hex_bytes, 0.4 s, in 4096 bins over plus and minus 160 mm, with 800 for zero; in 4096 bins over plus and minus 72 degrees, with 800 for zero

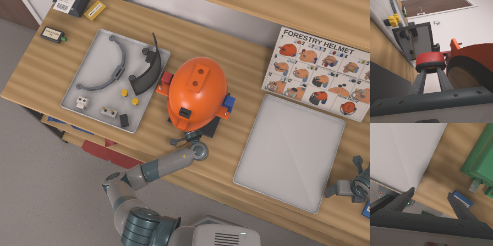R 489 1560 235, 0 100 0, 100 0 -7, 111. L -115 1549 654, -32 -13 94, 10 -99 -10, 35. Base. Camera 1657, -5 95 32, 100 6 0

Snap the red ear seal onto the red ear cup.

80080080080080080022083D82D83F7E0800826A44800800800
